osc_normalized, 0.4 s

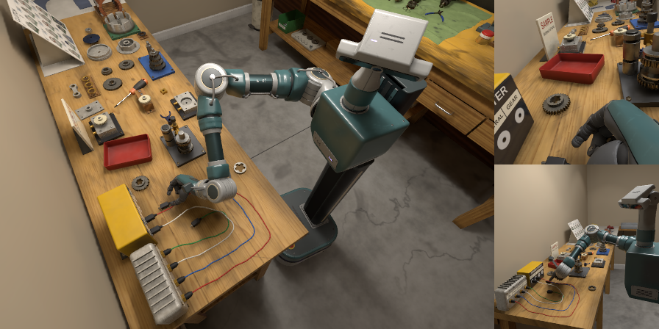R 619 -86 41, 71 1 -70, 2 -100 0, 15, tips 15 26 124, 15 68 126, 6 43 74, -10 40 66, -21 39 59. Base. Camera 551 349 849, -24 -48 -85, -91 40 3

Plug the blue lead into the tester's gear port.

[0.097, 0.008, -0.138, 0.002, 0.019, -0.038, 0.70, 0.000, 0.000, 0.000, 0.000, 0.000, 0.000, 0.000, 0.000, 0.000, 0.000, 0.000, 0.000, 0.000, 0.000, 0.000, 0.000, 0.000, 0.000]
